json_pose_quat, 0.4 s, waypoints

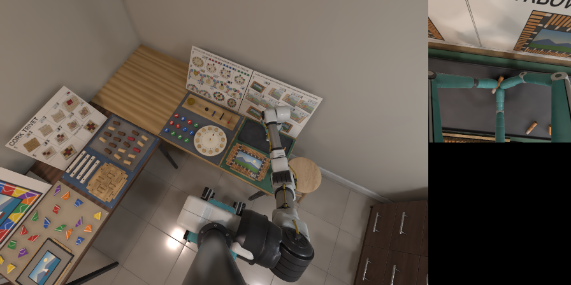R 641 -104 -14, 0 1 -100, -46 -89 -1, 4, tips 0 -11 167, 6 4 168, -6 4 168. Camera 30 17 1179, 33 15 -93, 39 -92 0
{"arm": {"position": [0.641, -0.104, -0.014], "rotation": [0.003, -0.972, 0.236, -0.001], "gripper": 0.004, "thumb": [0.000, -0.011, 0.167], "index": [0.006, 0.004, 0.168], "middle": [-0.006, 0.004, 0.168]}}

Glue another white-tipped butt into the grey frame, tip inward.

{"arm": {"position": [0.642, -0.104, 0.008], "gripper": 0.000, "thumb": [0.000, -0.007, 0.165], "index": [0.002, 0.001, 0.165], "middle": [-0.002, 0.001, 0.165]}}
